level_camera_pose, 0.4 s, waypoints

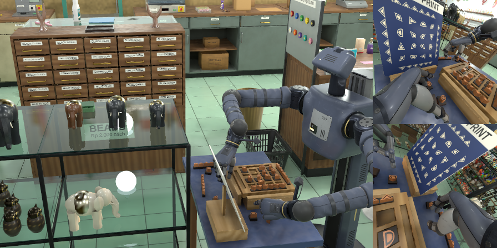R 167 959 1593, 0 100 -1, -63 0 -77, 26, tips 15 26 124, 23 67 126, 6 67 126, -10 40 66, -21 39 60. L 320 968 1409, 15 59 80, 98 0 -18, 70, tips 15 12 123, 15 -102 125, 6 -43 75, -10 -40 66, -21 -39 60. Camera 1828, 0 41 91, 100 0 0
R542740648500600499437500423026t500500500i500500500m500500500r500500500l500500500 L580742602515559580598500482070t500500500i500500500m500500500r500500500l500500500

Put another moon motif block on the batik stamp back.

L580744602514559580598500482046t500485501i499519500m500501501
